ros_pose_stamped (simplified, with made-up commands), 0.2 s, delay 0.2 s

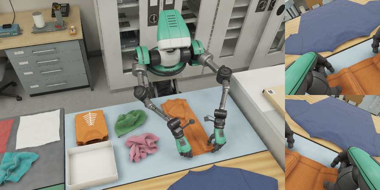R 774 -45 822, -2 32 -95, 100 6 0, 23, tips 15 21 124, 15 73 126, 7 44 74, -10 41 66, -21 39 60. L 767 97 820, 2 -32 -95, -100 -7 0, 22, tips 15 -21 125, 15 -73 126, 6 -44 74, -10 -40 66, -22 -39 59. Base. Camera 1453 -457 2077, -69 13 -71, 19 98 -1
right_pose: {position: {x: 0.7742, y: -0.0454, z: 0.8219}, orientation: {x: -0.676, y: -0.719, z: -0.113, w: 0.120}}
right_gripper: {position: 0.0231}
right_thumb: {thumb_x: 0.0145, thumb_y: 0.0205, thumb_z: 0.1242}
right_index: {index_x: 0.0151, index_y: 0.0733, index_z: 0.1255}
right_middle: {middle_x: 0.0065, middle_y: 0.0440, middle_z: 0.0743}
right_ring: {ring_x: -0.0100, ring_y: 0.0406, ring_z: 0.0660}
right_little: {little_x: -0.0213, little_y: 0.0393, little_z: 0.0597}
left_pose: {position: {x: 0.7670, y: 0.0970, z: 0.8202}, orientation: {x: 0.721, y: -0.674, z: 0.118, w: 0.111}}
left_gripper: {position: 0.0225}
left_thumb: {thumb_x: 0.0151, thumb_y: -0.0208, thumb_z: 0.1247}
left_index: {index_x: 0.0155, index_y: -0.0726, index_z: 0.1257}
left_middle: {middle_x: 0.0061, middle_y: -0.0439, middle_z: 0.0739}
left_ring: {ring_x: -0.0098, ring_y: -0.0402, ring_z: 0.0662}
left_little: {little_x: -0.0216, little_y: -0.0392, little_z: 0.0592}
base: {forward: 0.0000, left: 0.0000, turn_left: 0.000}

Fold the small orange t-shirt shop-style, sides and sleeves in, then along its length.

right_pose: {position: {x: 0.7738, y: -0.0432, z: 0.8166}, orientation: {x: -0.675, y: -0.719, z: -0.113, w: 0.120}}
right_gripper: {position: 0.0230}
right_thumb: {thumb_x: 0.0148, thumb_y: 0.0211, thumb_z: 0.1242}
right_index: {index_x: 0.0151, index_y: 0.0734, index_z: 0.1255}
right_middle: {middle_x: 0.0065, middle_y: 0.0439, middle_z: 0.0743}
right_ring: {ring_x: -0.0100, ring_y: 0.0406, ring_z: 0.0661}
right_little: {little_x: -0.0207, little_y: 0.0394, little_z: 0.0592}
left_pose: {position: {x: 0.7675, y: 0.0955, z: 0.8154}, orientation: {x: 0.721, y: -0.674, z: 0.118, w: 0.111}}
left_thumb: {thumb_x: 0.0152, thumb_y: -0.0205, thumb_z: 0.1248}
left_index: {index_x: 0.0154, index_y: -0.0727, index_z: 0.1256}
left_middle: {middle_x: 0.0061, middle_y: -0.0440, middle_z: 0.0739}
left_ring: {ring_x: -0.0099, ring_y: -0.0402, ring_z: 0.0656}
left_little: {little_x: -0.0215, little_y: -0.0395, little_z: 0.0590}
base: {forward: 0.0001, left: 0.0000, turn_left: 0.000}
